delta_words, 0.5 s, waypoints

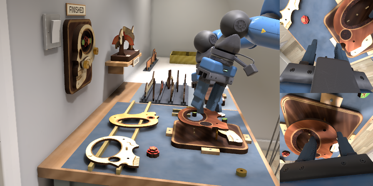R 236 293 928, 8 95 -30, 97 0 26, 54. L 182 233 781, -28 96 -1, 82 25 52, 48. Camera 371, 1 25 97, 100 -3 0

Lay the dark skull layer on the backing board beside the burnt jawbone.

R right 2 down 8 near 1 tipnear 1 ccw 1 close 5 L right 0
